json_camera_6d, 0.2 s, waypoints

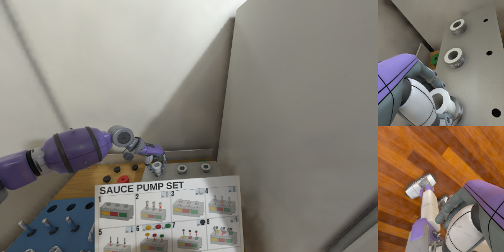R 188 880 171, -28 8 96, -23 96 -15, 30, tips 15 25 124, 21 69 125, 4 69 126, -12 70 122. L -141 186 564, 0 89 45, -82 25 -51, 21, tips 15 -27 124, 24 -63 125, 6 -64 124, -10 -43 55. Base. Camera 1354, 0 -89 -45
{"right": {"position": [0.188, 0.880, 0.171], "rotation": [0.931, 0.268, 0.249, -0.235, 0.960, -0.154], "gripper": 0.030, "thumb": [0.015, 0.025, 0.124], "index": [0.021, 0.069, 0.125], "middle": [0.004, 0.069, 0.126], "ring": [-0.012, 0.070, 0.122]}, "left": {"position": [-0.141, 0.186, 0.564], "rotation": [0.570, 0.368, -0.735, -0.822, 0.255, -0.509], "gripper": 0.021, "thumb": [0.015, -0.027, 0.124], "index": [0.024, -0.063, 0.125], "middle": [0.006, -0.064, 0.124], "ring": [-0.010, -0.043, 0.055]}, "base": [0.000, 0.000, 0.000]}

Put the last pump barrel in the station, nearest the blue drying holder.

{"right": {"position": [0.188, 0.880, 0.171], "rotation": [0.931, 0.268, 0.249, -0.235, 0.960, -0.154], "gripper": 0.030, "thumb": [0.015, 0.025, 0.124], "index": [0.021, 0.069, 0.125], "middle": [0.004, 0.069, 0.126], "ring": [-0.012, 0.070, 0.122]}, "left": {"position": [-0.141, 0.186, 0.564], "rotation": [0.570, 0.369, -0.735, -0.822, 0.254, -0.510], "gripper": 0.007, "thumb": [0.015, -0.032, 0.122], "index": [0.024, -0.060, 0.124], "middle": [0.006, -0.061, 0.123], "ring": [-0.010, -0.042, 0.056]}, "base": [0.000, 0.000, 0.000]}
